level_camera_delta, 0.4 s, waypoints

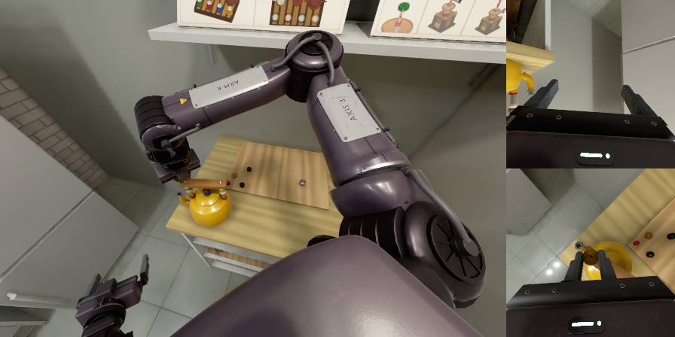R -232 429 352, -25 90 36, 82 0 58, 26. L -380 562 110, -43 47 77, -89 -9 -44, 110. Base. Head -35 48. Camera 647, 0 74 67, 100 0 0

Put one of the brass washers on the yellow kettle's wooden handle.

R501508500500500500475 L500500500 B500500500 E501500
